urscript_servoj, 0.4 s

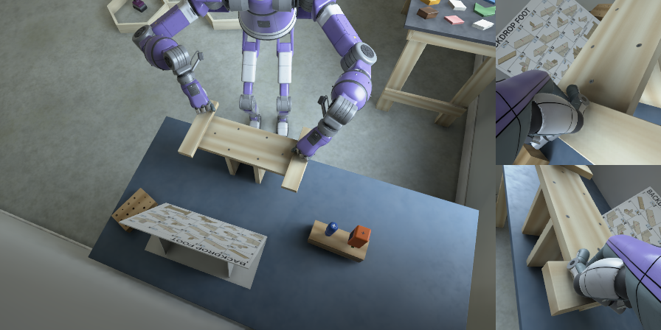R joints 85 58 -40 120 71 -78 16, 503 -183 179, 2 0 -100, 82 57 2, 0, tips 39 83 85, 20 43 64, 6 39 63, -10 38 59. L joints 105 37 -52 67 -97 75 151, 662 199 179, 2 0 -100, -64 77 -1, 0, tips 38 -81 84, 20 -43 64, 5 -40 64, -10 -38 59. Torso joints 346. Base. Camera 1165 132 1194, -40 -11 -91, -11 99 -8
servoj([1.4837, 1.0108, -0.6927, 2.1005, 1.2313, -1.3586, 0.2790]) # right
rq_move(255) # right
set_thumb([0.039, 0.083, 0.085]) # right
set_index([0.020, 0.043, 0.064]) # right
set_middle([0.006, 0.039, 0.063]) # right
set_ring([-0.010, 0.038, 0.059]) # right
servoj([1.8374, 0.6473, -0.9070, 1.1607, -1.6921, 1.3145, 2.6418]) # left
rq_move(255) # left
set_thumb([0.038, -0.081, 0.084]) # left
set_index([0.020, -0.043, 0.064]) # left
set_middle([0.005, -0.040, 0.064]) # left
set_ring([-0.010, -0.038, 0.059]) # left
set_torso([0.346])
set_base([0.000, 0.000, 0.0000])

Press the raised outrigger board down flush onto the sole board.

servoj([1.4464, 1.0070, -0.7140, 2.0855, 1.2081, -1.3341, 0.2638]) # right
set_thumb([0.037, 0.076, 0.085]) # right
set_index([0.020, 0.042, 0.064]) # right
set_middle([0.006, 0.040, 0.063]) # right
servoj([1.8233, 0.6379, -0.9141, 1.1390, -1.6958, 1.3053, 2.6252]) # left
set_thumb([0.035, -0.082, 0.082]) # left
set_index([0.021, -0.042, 0.064]) # left
set_torso([0.345])
